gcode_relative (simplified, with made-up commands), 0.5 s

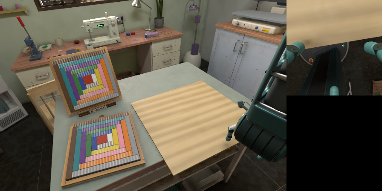R 120 -196 48, 1 0 -100, -84 -55 -1, 115, tips 0 -66 153, 57 33 152, -57 33 152. Base. Camera 73 330 583, 64 -48 -60, -64 -76 -7

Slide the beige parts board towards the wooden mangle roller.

G91 G1 X-27.9 Y25.4 Z-4.4 A0.2 B0.0 C-8.1 S114.6
